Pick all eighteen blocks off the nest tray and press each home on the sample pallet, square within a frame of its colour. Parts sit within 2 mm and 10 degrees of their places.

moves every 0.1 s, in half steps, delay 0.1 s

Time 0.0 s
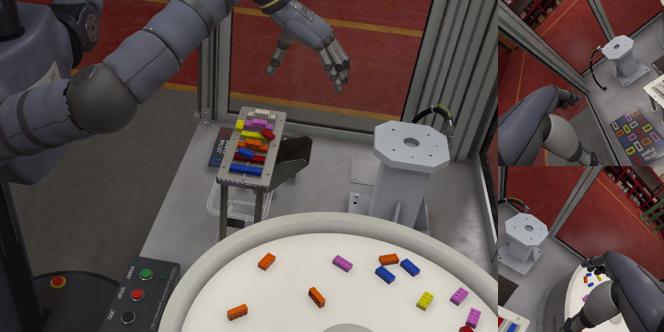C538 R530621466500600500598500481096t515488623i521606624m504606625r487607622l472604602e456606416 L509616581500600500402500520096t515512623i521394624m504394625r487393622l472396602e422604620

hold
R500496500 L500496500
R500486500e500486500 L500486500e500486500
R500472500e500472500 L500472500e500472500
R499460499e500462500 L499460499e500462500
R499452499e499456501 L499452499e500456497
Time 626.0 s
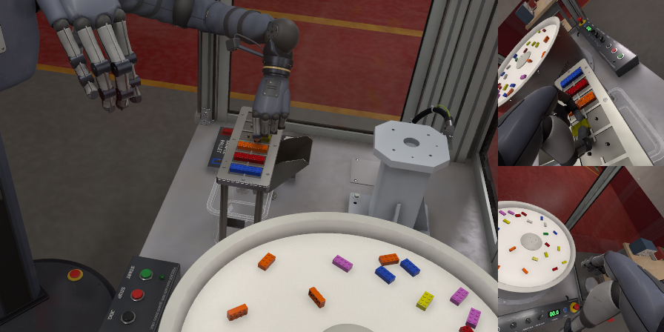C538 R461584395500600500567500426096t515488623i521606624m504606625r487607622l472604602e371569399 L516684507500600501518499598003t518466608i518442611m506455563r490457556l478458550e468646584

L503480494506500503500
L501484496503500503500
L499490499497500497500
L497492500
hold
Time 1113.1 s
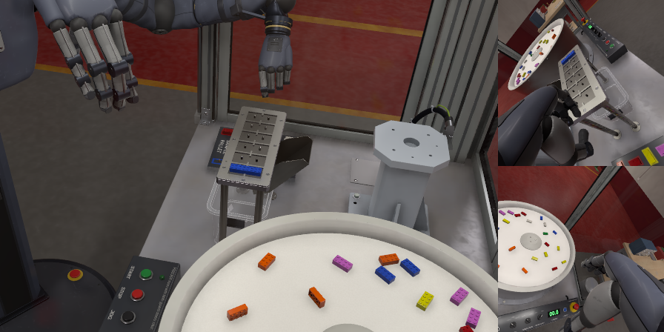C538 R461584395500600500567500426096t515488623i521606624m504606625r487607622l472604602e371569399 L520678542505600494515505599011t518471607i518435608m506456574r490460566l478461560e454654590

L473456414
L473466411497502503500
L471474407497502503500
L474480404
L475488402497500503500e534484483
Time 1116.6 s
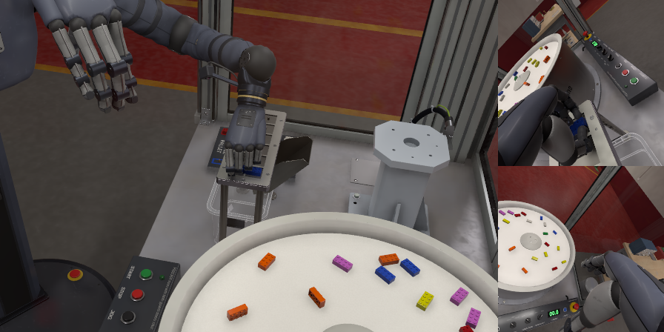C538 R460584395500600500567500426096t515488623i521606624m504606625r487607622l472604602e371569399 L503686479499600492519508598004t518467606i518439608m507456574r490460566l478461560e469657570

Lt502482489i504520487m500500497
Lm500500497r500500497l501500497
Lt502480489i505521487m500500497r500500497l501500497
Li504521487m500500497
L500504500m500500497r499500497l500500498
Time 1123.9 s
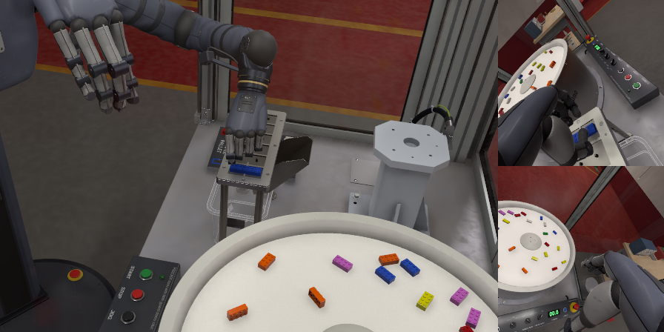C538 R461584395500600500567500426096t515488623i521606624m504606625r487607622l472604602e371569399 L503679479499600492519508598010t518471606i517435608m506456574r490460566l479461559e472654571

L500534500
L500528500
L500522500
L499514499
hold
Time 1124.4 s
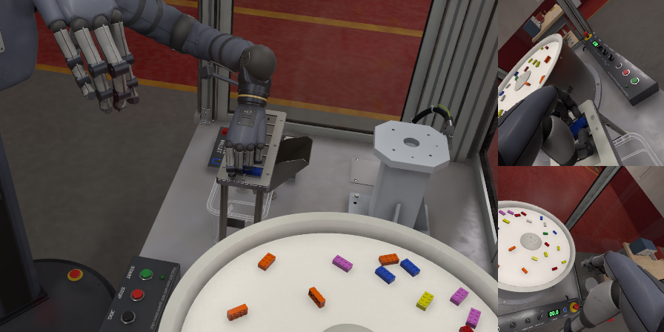C538 R461584395500600500567500426096t515488623i521606624m504606625r487607622l472604602e371569399 L503686479499600492519508598010t518471606i517435608m506456574r490460566l479461559e470657571

L500506500
hold
Lt500500501i500501500
Lt500496501i501505500
hold
Li501505500
Lt499498501i499500500
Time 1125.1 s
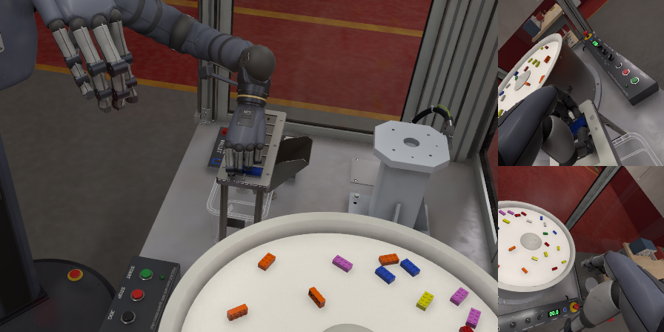C538 R460584395500600500567500426096t515488623i521606624m504606625r487607622l472604602e371569399 L503686479499600492519508598005t518468606i518438608m506456574r490460566l479461559e470657571

Lt499499499i500504498
Lt500490495i502512493m501500497r500500497l500500498
Lt502483490i504519488
Lt502482490i504519488m500500497r500500497l501500497
Lt502480489i504521487m500500497r500500497
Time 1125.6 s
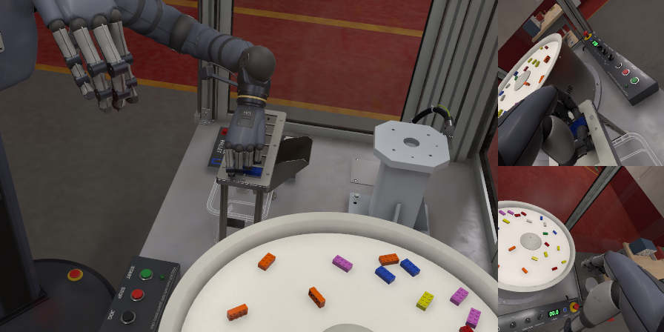C538 R460584395500600500567500426096t515488623i521606624m504606625r487607622l472604602e371569399 L503687479499600492519508598003t518466605i518440607m507456571r490460563l479461558e470657571

Li504521487m500500497l501499498
Lm500500497r500500497l500500498
Lm500500497l500500498
Lt502480488m500500497r500499497l500500498
hold
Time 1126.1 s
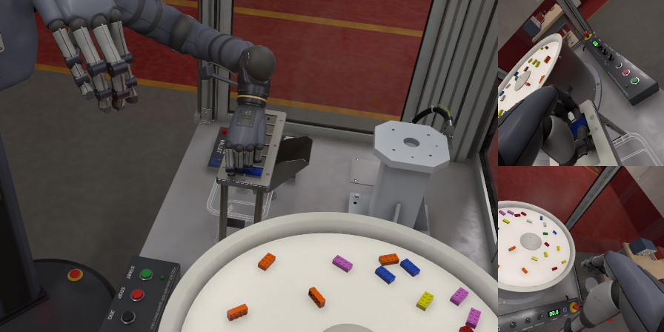C538 R460584395500600500567500426096t515488623i521606624m504606625r487607622l472604602e371569399 L503686479499600492519508598003t519466606i519440608m506456566r490460560l479460554e470657571

Lm500500497r500499498l500499498
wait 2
Lm500499499r500499499l500499499
L500504500
L500502500
Li504521486r499499499
L500500500
hold
L500498500
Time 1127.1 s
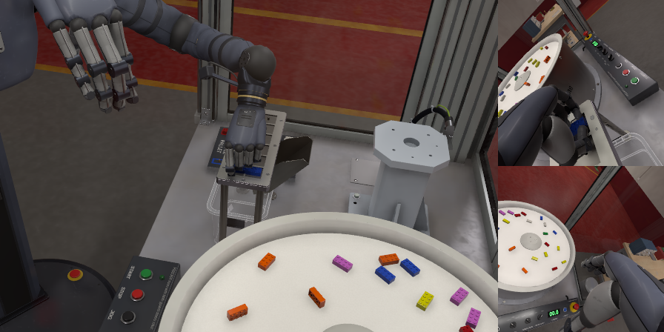C538 R461584395500600500567500426096t515488623i521606624m504606625r487607622l472604602e371569399 L503686479499600492519508598003t519466606i519440608m506455563r490457556l478458551e470657571

Lt502482489i504519487
L500496500503500500500t501486492i503515490m500499499r500499499l500499499
Lt500490495i502511494
L501496499503498500500t501489494i503512493
L501494499t501487492i503514491
L499494499503500500500t501484491i503516490m500500501
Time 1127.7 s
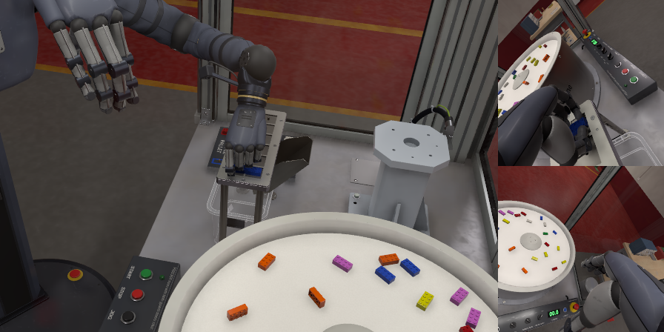C538 R461584395500600500567500426096t515488623i521606624m504606625r487607622l472604602e371569399 L503686479499600494518506598004t519467606i520441609m506454562r490457555l478457550e470656570

L499494499504502498500t501482489i501518488
Lt502480487i503519486
L500494500501500499500t503479486i505520486
L500494500503500500500t502477485i504522485l501501501
L500492500
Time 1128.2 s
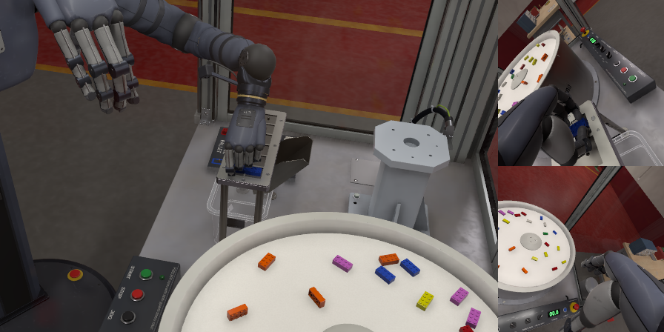C538 R461584395500600500567500426096t515488623i521606624m504606625r487607622l472604602e371569399 L503686479500600497519503598004t518467607i518441609m506454563r490457555l478457550e471655570

L500492500503498500500
hold
L499492499501500499500
hold
L499490499
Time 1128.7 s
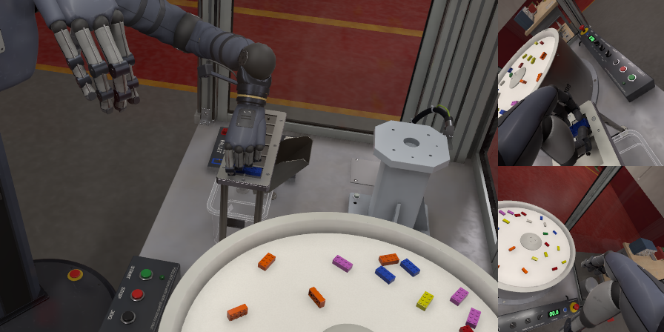C538 R461584395500600500567500426096t515488623i521606624m504606625r487607622l472604602e371569399 L503685479500600499519501598004t518467608i519441610m506454563r490457555l478458551e472655569

L500490500
L499488499501500499500
L499488499
L499488499t503476482
L501486499501500501500
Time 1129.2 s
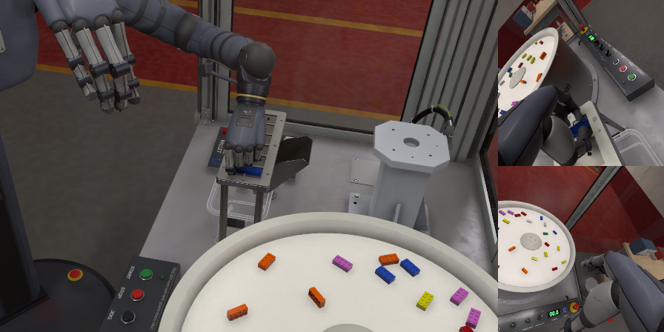C538 R461584395500600500567500426096t515488623i521606624m504606625r487607622l472604602e371569399 L503685479500600500519500598004t518467608i519442610m506454563r490457555l478458551e473655569

L504484498
L500490500
L492500503494500497500t502477483i505521482
L493498502496500499500
L501486499503500503500
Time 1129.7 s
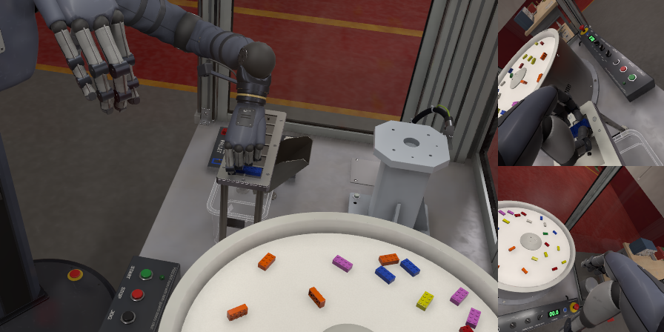C538 R461584395500600500567500426096t515488623i521606624m504606625r487607622l472604602e371569399 L503685479501600499519501598004t518466608i518441610m506454563r490457555l478458551e472654569

L501488499
L493500502497498497500
L494496500
L503484497503500500500
L501488499
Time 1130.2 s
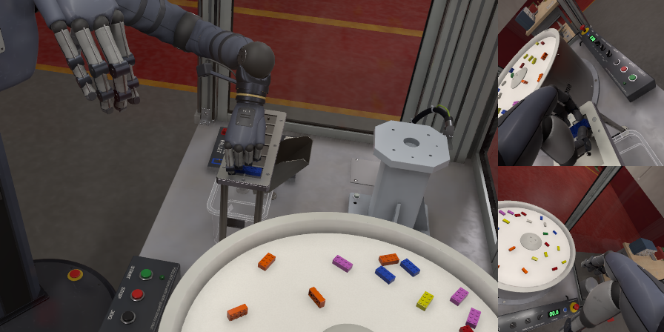C538 R461584395500600500567500426096t515488623i521606624m504606625r487607622l472604602e371569399 L503685479500600499518501598004t518467608i518441610m506454563r490457555l478458551e472655569

L493500502496500499500
L496496502496500499500
L503484497504500501500
L500486497504500501500
L493500502497500497500
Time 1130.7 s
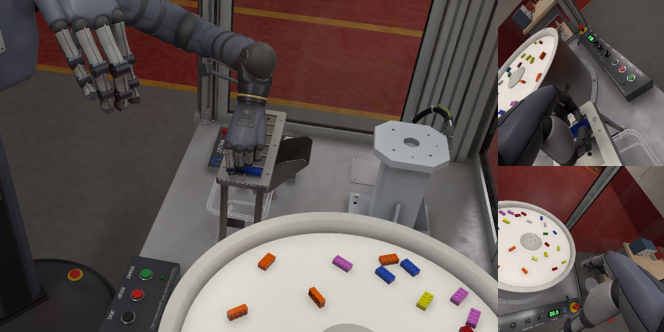C538 R461584395500600500567500426096t515488623i521606624m504606625r487607622l472604602e371569399 L503685479499600502519499598004t518467608i518442610m506454563r490457555l478458551e473654568

L496496502
L503482497503500500500
L500484497
L493498502496498499500
L496496502
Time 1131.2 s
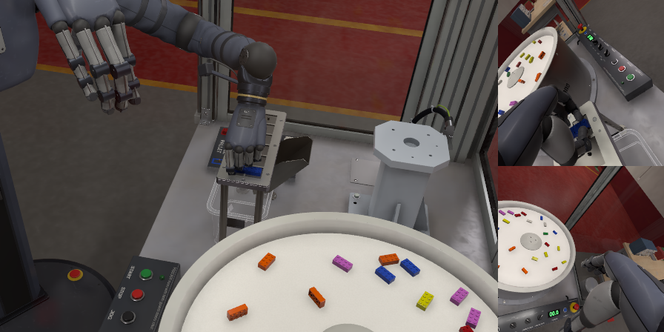C538 R461584395500600500567500426096t515488623i521606624m504606625r487607622l472604602e371569399 L503685479500600501519499598004t518467608i518442610m506454563r490457555l478458551e473654568

L503480497503500500500
L500484497
L493498502496500499500
L496496502494500497500
L503482497503500500500
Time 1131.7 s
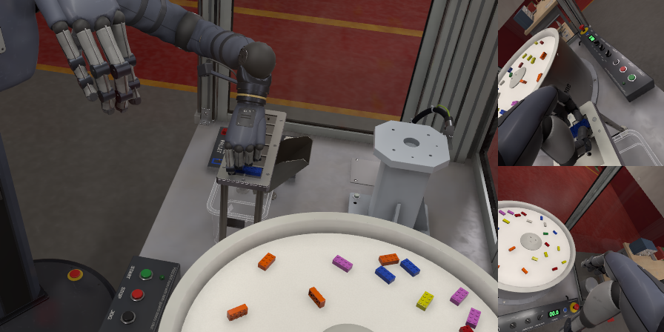C538 R461584395500600500567500426096t515488623i521606624m504606625r487607622l472604602e371569399 L503685479500600499518501598004t518467608i518441610m506454563r490457555l478458551e473654569

L500484497
L493498502496500499500
L496496502494500497500
L503482497503500500500
L500484497
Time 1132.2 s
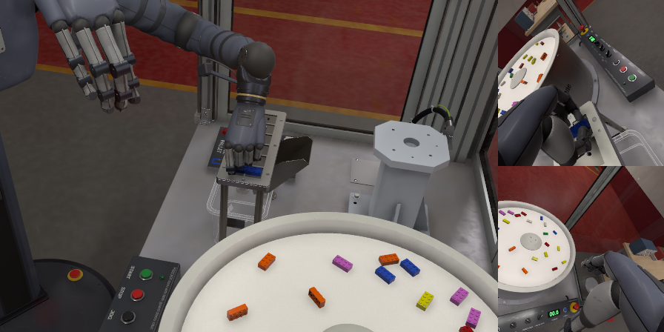C538 R461584395500600500567500426096t515488623i521606624m504606625r487607622l472604602e371569399 L503685479500600500519500598004t518467608i518442610m506454563r490457555l478458551e473654569

L493498502496500499500
L496496502494500497500
L501482499503500500500
L500484497
L493498502496500499500
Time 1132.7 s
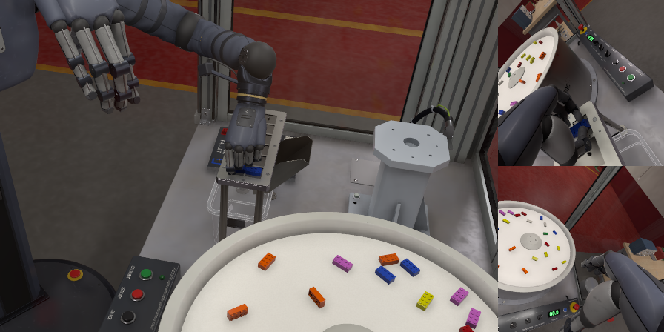C538 R461584395500600500567500426096t515488623i521606624m504606625r487607622l472604602e371569399 L503685479499600502519498598004t518467608i518442610m506454563r490457555l478458551e473654568

L496496502494500497500
L503482497503500500500
L504480496
L501486499
L500490500496498496500
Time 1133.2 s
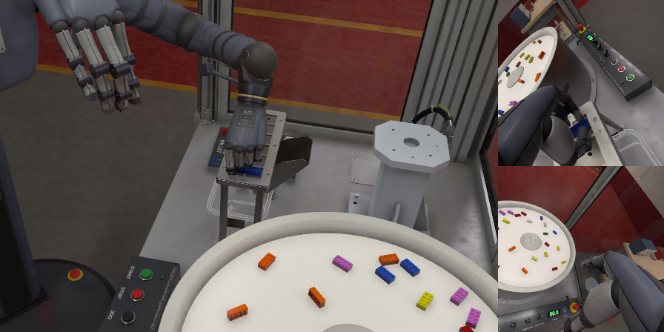C538 R461584395500600500567500426096t515488623i521606624m504606625r487607622l472604602e371569399 L503685479499600502519498598004t518467608i518442610m506454563r490457555l478458551e474653568

hold
L500490500499500499500
hold
hold
L497496500
L492504503496500499500
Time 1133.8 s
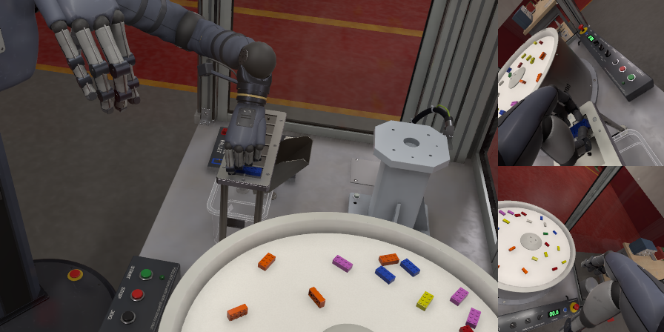C538 R461584395500600500567500426096t515488623i521606624m504606625r487607622l472604602e371569399 L503685479500600501519499598004t518467608i518442610m506454563r490457555l478458551e473654569

L496498502497500500500
L503482497506500503500
L500486497504500501500
L493500502497500497500
L496496502
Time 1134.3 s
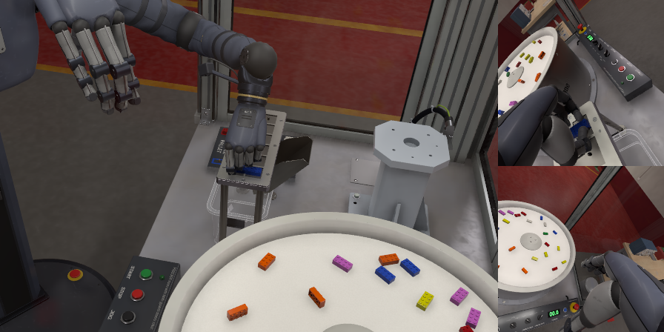C538 R461584395500600500567500426096t515488623i521606624m504606625r487607622l472604602e371569399 L503685479499600502519499598004t518467608i518442610m506454563r490457555l478458551e474653568

L503484497501500501500
L500486497
L493500502497498497500
L496498502
L503482497503500500500
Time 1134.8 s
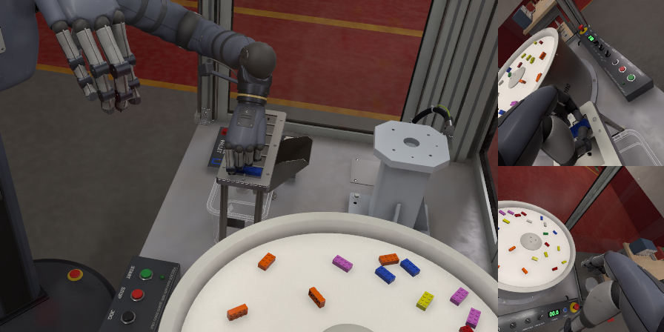C538 R461584395500600500567500426096t515488623i521606624m504606625r487607622l472604602e371569399 L503685479500600500518500598004t518467608i518442610m506454563r490457555l478458551e473653569

L501486499
L493500502496500499500
L496498502496500499500
L503482497503500503500
L500486497504500501500
